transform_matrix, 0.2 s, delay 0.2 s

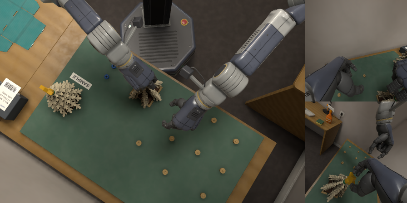R 461 -96 283, 0 -1 -100, 69 72 -1, 29, tips 15 25 124, 24 69 126, 6 68 126, -10 40 64, -22 40 58. L 589 -24 327, -16 -40 -90, -89 46 -4, 30, tips 15 -16 125, 15 -78 126, 6 -44 74, -10 -40 66, -21 -39 60. Base. Camera 651 -78 1173, -12 1 -99, 7 100 0
right matrix: -0.725 0.689 0.001 0.461 0.689 0.725 -0.013 -0.096 -0.010 -0.009 -1.000 0.283; gripper: 0.029; thumb: 0.015 0.025 0.124; index: 0.024 0.069 0.126; middle: 0.006 0.068 0.126; ring: -0.010 0.040 0.064; little: -0.022 0.040 0.058
left matrix: -0.435 -0.886 -0.163 0.589 -0.792 0.462 -0.399 -0.024 0.429 -0.044 -0.902 0.327; gripper: 0.030; thumb: 0.015 -0.016 0.125; index: 0.015 -0.078 0.126; middle: 0.006 -0.044 0.074; ring: -0.010 -0.040 0.066; little: -0.021 -0.039 0.060
base: 0.000 0.000 0.000

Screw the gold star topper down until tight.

right matrix: -0.996 -0.090 0.009 0.463 -0.090 0.996 -0.007 -0.095 -0.008 -0.008 -1.000 0.283; ring: -0.010 0.040 0.066; little: -0.022 0.039 0.059
left matrix: -0.435 -0.886 -0.163 0.589 -0.792 0.462 -0.398 -0.024 0.428 -0.044 -0.903 0.326; ring: -0.011 -0.040 0.065; little: -0.020 -0.039 0.060
